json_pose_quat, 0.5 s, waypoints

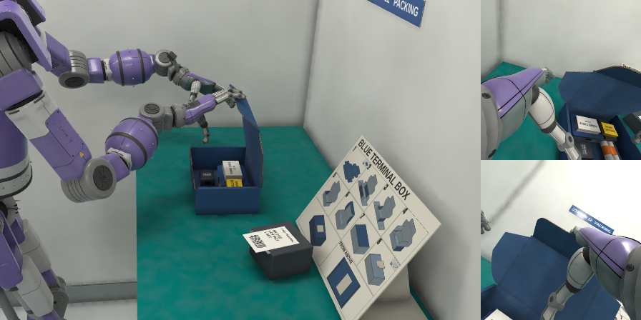R 566 27 1046, 81 4 -59, 59 3 81, 96, tips 15 -35 107, 22 132 105, 4 129 110, -12 130 106. L 580 219 1011, 6 -82 -57, -100 -7 0, 96, tips 15 35 107, 22 -129 108, 4 -129 109, -12 -129 106. Base. Camera 97 -1344 1646, 32 84 -45, 94 -33 6
{"right": {"position": [0.566, 0.027, 1.046], "rotation": [0.311, 0.615, 0.645, 0.330], "gripper": 0.096, "thumb": [0.015, -0.035, 0.107], "index": [0.022, 0.132, 0.105], "middle": [0.004, 0.129, 0.110], "ring": [-0.012, 0.130, 0.106]}, "left": {"position": [0.580, 0.219, 1.011], "rotation": [0.316, 0.648, -0.604, 0.339], "gripper": 0.096, "thumb": [0.015, 0.035, 0.107], "index": [0.022, -0.129, 0.108], "middle": [0.004, -0.129, 0.109], "ring": [-0.012, -0.129, 0.106]}, "base": [0.000, 0.000, 0.000]}

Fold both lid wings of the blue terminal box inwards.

{"right": {"position": [0.568, 0.026, 1.041], "rotation": [0.307, 0.618, 0.648, 0.323], "thumb": [0.015, -0.035, 0.108], "index": [0.020, 0.120, 0.114], "ring": [-0.013, 0.129, 0.106]}, "left": {"position": [0.581, 0.220, 1.012]}}
